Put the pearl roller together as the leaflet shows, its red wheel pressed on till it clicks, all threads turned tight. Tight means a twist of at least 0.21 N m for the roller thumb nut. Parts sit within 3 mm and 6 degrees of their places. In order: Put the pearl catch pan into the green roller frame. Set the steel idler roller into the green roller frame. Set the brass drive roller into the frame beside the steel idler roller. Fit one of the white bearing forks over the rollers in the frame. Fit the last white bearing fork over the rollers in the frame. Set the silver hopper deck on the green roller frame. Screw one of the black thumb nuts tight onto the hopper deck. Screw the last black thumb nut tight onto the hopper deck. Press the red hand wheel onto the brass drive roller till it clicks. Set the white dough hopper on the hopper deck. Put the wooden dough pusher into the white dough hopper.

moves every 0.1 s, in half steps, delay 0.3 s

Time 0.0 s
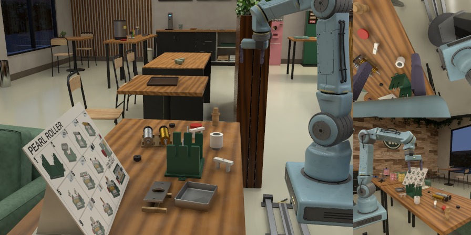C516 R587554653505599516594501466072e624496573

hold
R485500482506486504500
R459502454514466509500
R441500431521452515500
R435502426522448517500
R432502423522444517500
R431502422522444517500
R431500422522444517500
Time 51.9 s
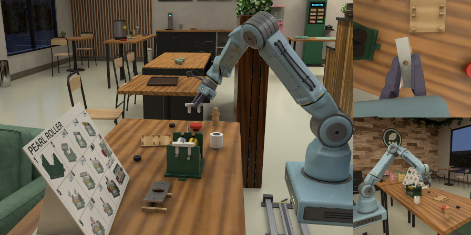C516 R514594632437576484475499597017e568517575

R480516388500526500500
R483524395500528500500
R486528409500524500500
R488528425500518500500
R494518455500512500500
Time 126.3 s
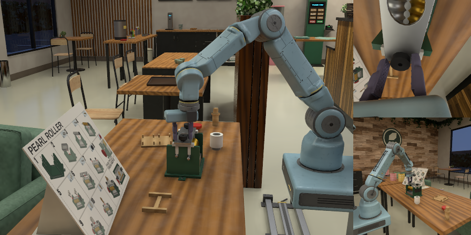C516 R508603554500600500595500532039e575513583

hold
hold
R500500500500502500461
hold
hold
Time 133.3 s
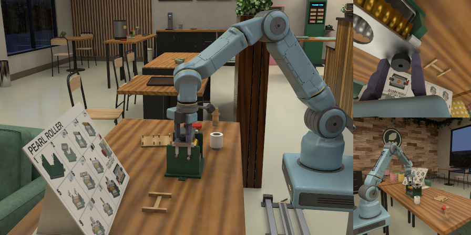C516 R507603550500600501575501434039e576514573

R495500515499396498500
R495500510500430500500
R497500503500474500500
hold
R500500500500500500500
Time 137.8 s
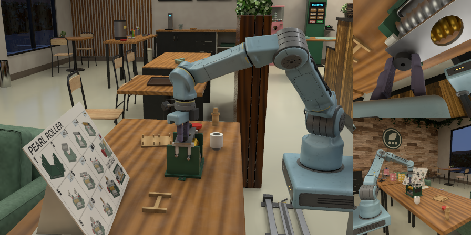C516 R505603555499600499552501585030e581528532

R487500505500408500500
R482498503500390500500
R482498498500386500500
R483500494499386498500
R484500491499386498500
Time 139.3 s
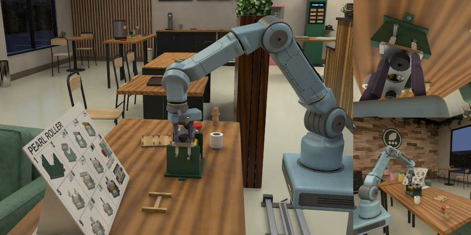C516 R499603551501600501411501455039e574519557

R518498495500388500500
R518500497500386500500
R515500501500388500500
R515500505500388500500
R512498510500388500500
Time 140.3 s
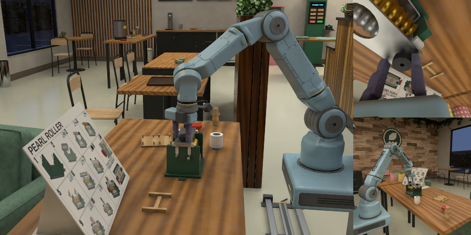C516 R507603551500600501583501444039e575514574

R500500500500500500461
hold
hold
hold
hold
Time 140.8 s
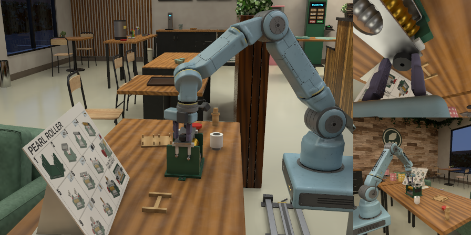C516 R507603551499600501586501448032e575514575

hold
R501502497500506500500
R498502494500544500500
R493502492500588500500
R488502492500610500500
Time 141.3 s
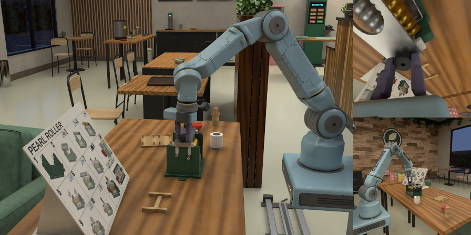C516 R506603551499600501586501448027e575514575

R487502494500614500500
R486502497501614502500
R485502499501616502500e500510461
R484502504501618502500e499510460
R485502506501614502500
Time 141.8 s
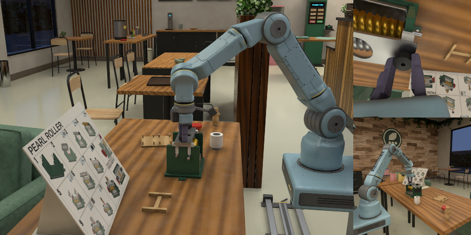C516 R504603549500600501517501401027e575515568

R487502509501616502500
R488502513501614502500
R491504514503614501500
R491504516503616501500
R496504519503616501500
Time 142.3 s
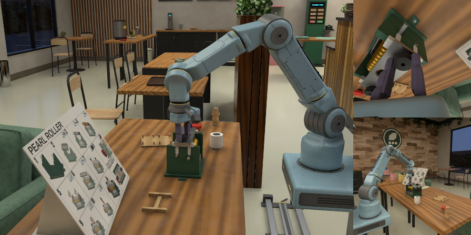C516 R501603550501600500421501438027e575517559

R498504518503614501500
R501504519503616501500
R505504518504616500500
R506504517504616500500
R510504515502616499500
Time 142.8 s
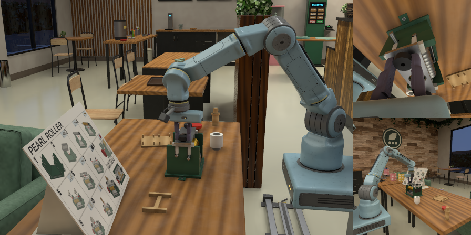C516 R500603553501600499408501539027e575520552

R511504513503616501500
R512504510503616501500
R514506508504616499500
R513506506504612499500
R509504507504574500500
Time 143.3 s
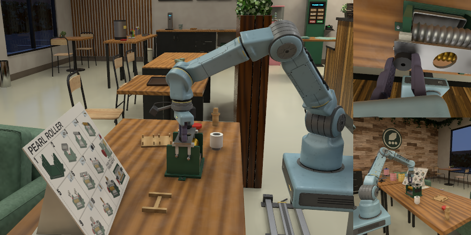C516 R503603555500600499490501599027e578523541

R504504509504530500500
hold
hold
R502504512504502499512e496510491
R504504516e498514488
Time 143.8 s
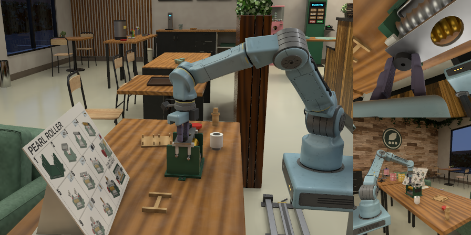C516 R505603555499600499552502586027e580528532

Re497510493
R499502503500492500500
R494500500500452500500
R487500505500408500500
R484500502500390500500
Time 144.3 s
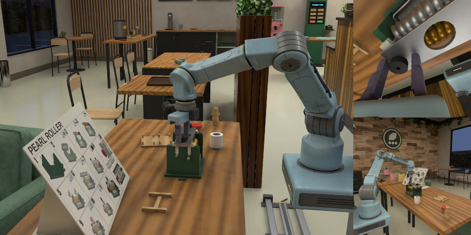C516 R506603557500600500552500585039e580530530

R482500498500386500500
R483498494499386498500
R484498491499386498500
R487500488499388498500
R488498485498386501500
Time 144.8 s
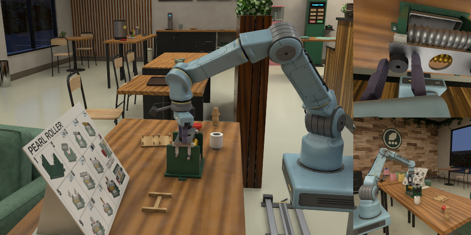C516 R502604557500600500478500597039e578524540

R492500484497386499500
R495500482499388498500
R500500483500388500500
R504500483500386500500
R509500484500386500500
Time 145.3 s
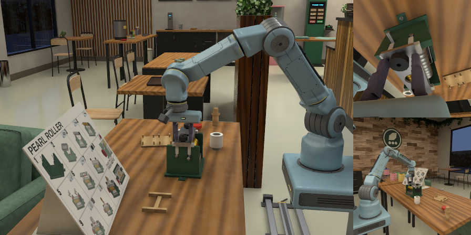C516 R499603553501600500401501516039e575521551

R511500483499386498500
R513500489499386498500
R514498492500386500500
R517498494500386500500
R518500497500388500500
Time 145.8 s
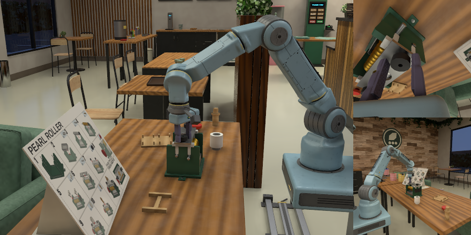C516 R500604549500600501430501429039e574518559

R518500502500386500500
R517500506501386497500
R512500508501390497500
R507500512500396500500
R504498511498432501500
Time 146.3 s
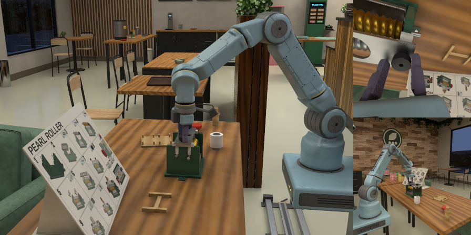C516 R505603549499600501539501408039e576515568

R501500504500474500500
hold
hold
R500500500500500500461
R500500500
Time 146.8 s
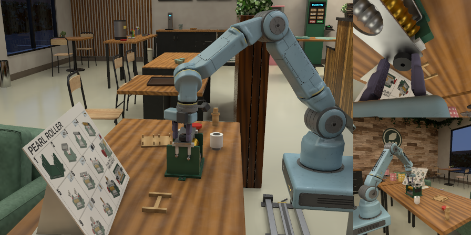C516 R507603551499600501585501448039e575514574

hold
hold
hold
hold
R502500499500506500500
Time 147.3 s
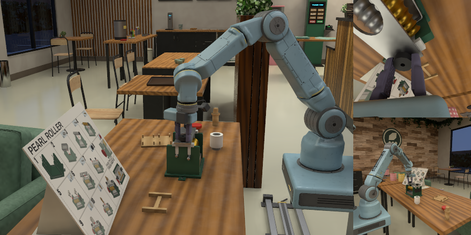C516 R506604551499600501585501448028e575514574

R499500496500544500500
R493500492500586500500
R491500493500610500500e500506461
R487500494501614502500
R486500497501616502500
